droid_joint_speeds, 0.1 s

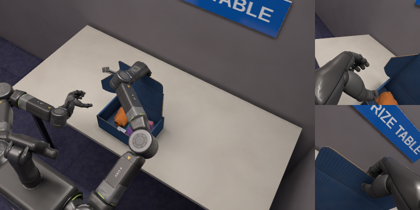R joints 114 9 -99 66 56 -63 69, 691 4 1169, 42 0 -91, 91 1 42, 0, tips 16 37 124, 23 50 125, 4 50 124, -13 50 122, -27 53 109. L joints 87 50 -85 137 25 -105 162, 485 193 1054, 75 -32 -57, -40 -92 0, 66, tips 15 -6 125, 21 -87 126, 4 -87 126, -13 -88 122, -27 -90 109. Torso joints 282. Base. Camera -141 -565 2297, 52 29 -81, 54 -84 4

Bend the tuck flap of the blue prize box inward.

[0.01, 0.11, -0.05, 0.29, -0.24, 0.00, 0.25, 1.00, 0.000, 0.000, 0.000, 0.000, 0.000, 0.000, 0.000, 0.000, 0.000, 0.000, 0.000, 0.000, 0.000, 0.000, 0.000, 0.00, 0.00, 0.00, 0.00, 0.00, 0.00, 0.00, 0.31, 0.000, 0.000, 0.000, 0.000, 0.000, 0.000, 0.000, 0.000, 0.000, 0.000, 0.000, 0.000, 0.000, 0.000, 0.000, 0.000, 0.000, 0.000, 0.00]
